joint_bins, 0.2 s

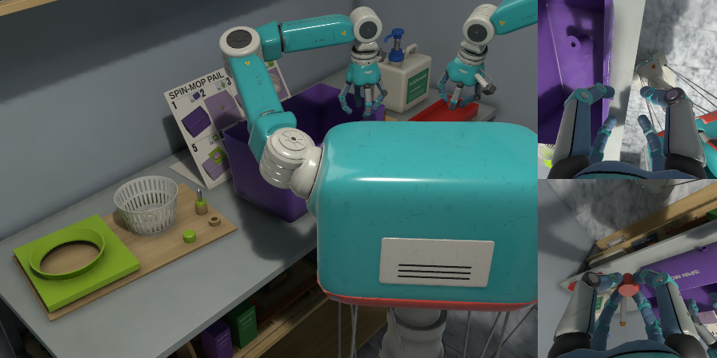R joints 159 48 -129 119 -41 46 173, 381 -95 309, 26 12 -96, 30 93 20, 21, tips 0 -18 122, 18 0 123, 0 17 123, -16 0 122. L joints 105 52 -71 106 -68 94 3, 400 121 278, 1 0 -100, 25 -97 0, 50, tips 0 32 123, 32 0 123, 0 -32 123, -31 0 123. Torso joints 386. Base. Camera -936 163 961, 82 13 -55, 12 -99 -5

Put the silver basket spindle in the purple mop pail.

128 128 128 128 128 128 128 13 128 128 128 128 128 128 128 128 128 128 128 129 120 158 131 152 130 127 138 102 128 128 128 128 128 128 128 128 128 128 128 128 128 128 128 128
